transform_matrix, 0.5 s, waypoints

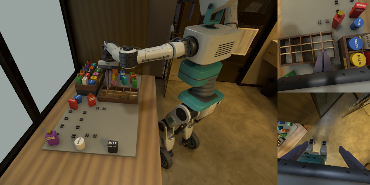R 362 -87 442, 0 0 -100, 0 -100 0, 128. L 316 565 75, -25 18 -95, 58 81 0, 3. Base. Camera -470 880 664, 64 -47 -61, -55 -83 6
right matrix: 1.000 0.000 -0.001 0.362 0.000 -1.000 0.001 -0.087 -0.001 -0.001 -1.000 0.442; gripper: 0.128
left matrix: -0.775 0.581 -0.249 0.316 0.553 0.814 0.177 0.565 0.305 -0.001 -0.952 0.075; gripper: 0.003
base: 0.000 0.000 0.000

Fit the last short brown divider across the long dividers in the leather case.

left matrix: -0.784 0.586 -0.205 0.315 0.567 0.811 0.145 0.566 0.252 -0.003 -0.968 0.057; gripper: 0.000
base: -0.001 0.000 0.000
